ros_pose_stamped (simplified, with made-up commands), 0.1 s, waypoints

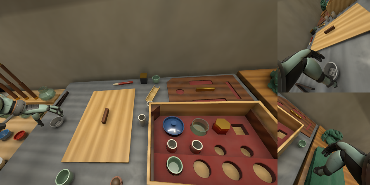R 520 -361 173, 0 -1 -100, 100 0 0, 46, tips 13 10 104, 18 69 105, 3 69 105. L 319 599 51, 0 -1 -100, -86 51 0, 74, tips 13 4 105, 18 -83 106, 3 -83 105. Base. Head 25 28. Camera 232 40 467, 62 38 -68, 41 -90 -13
right_pose: {position: {x: 0.5197, y: -0.3609, z: 0.1728}, orientation: {x: 0.706, y: 0.708, z: -0.003, w: 0.002}}
right_gripper: {position: 0.0458}
right_thumb: {thumb_x: 0.0128, thumb_y: 0.0104, thumb_z: 0.1045}
right_index: {index_x: 0.0179, index_y: 0.0686, index_z: 0.1051}
right_middle: {middle_x: 0.0033, middle_y: 0.0688, middle_z: 0.1050}
left_pose: {position: {x: 0.3191, y: 0.5986, z: 0.0512}, orientation: {x: 0.497, y: -0.867, z: 0.003, w: 0.001}}
left_gripper: {position: 0.0737}
left_thumb: {thumb_x: 0.0128, thumb_y: 0.0035, thumb_z: 0.1048}
left_index: {index_x: 0.0182, index_y: -0.0827, index_z: 0.1057}
left_middle: {middle_x: 0.0029, middle_y: -0.0828, middle_z: 0.1054}
base: {forward: 0.0000, left: 0.0000, turn_left: 0.000}
head: {pan: 0.445, tilt: 0.486}

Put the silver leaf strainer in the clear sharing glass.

right_pose: {position: {x: 0.5195, y: -0.3612, z: 0.1729}, orientation: {x: 0.702, y: 0.712, z: -0.003, w: 0.001}}
right_thumb: {thumb_x: 0.0130, thumb_y: 0.0101, thumb_z: 0.1045}
right_index: {index_x: 0.0179, index_y: 0.0688, index_z: 0.1051}
right_middle: {middle_x: 0.0033, middle_y: 0.0689, middle_z: 0.1050}
left_pose: {position: {x: 0.3213, y: 0.6007, z: 0.0427}, orientation: {x: 0.494, y: -0.870, z: -0.003, w: 0.003}}
left_gripper: {position: 0.0680}
left_thumb: {thumb_x: 0.0128, thumb_y: -0.0005, thumb_z: 0.1048}
left_index: {index_x: 0.0172, index_y: -0.0787, index_z: 0.1057}
left_middle: {middle_x: 0.0039, middle_y: -0.0788, middle_z: 0.1054}
base: {forward: 0.0001, left: -0.0001, turn_left: 0.000}
head: {pan: 0.434, tilt: 0.486}
